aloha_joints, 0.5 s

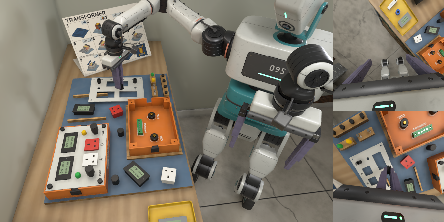R joints 68 119 -73 110 -81 84 -101, 220 -586 112, 0 -1 -100, 100 4 0, 12. L joints 119 13 -92 80 -62 100 -111, 440 22 293, 0 0 -100, 0 -100 0, 128. Torso joints 318. Base. Camera 846 -59 771, -63 -29 -72, -45 89 4
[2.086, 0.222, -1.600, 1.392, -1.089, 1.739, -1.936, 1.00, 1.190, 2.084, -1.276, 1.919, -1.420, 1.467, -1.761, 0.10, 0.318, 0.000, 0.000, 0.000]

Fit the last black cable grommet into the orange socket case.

[2.086, 0.223, -1.600, 1.393, -1.089, 1.738, -1.936, 1.00, 1.227, 2.163, -1.215, 2.225, -1.380, 1.512, -1.882, 0.00, 0.317, 0.000, 0.000, 0.000]
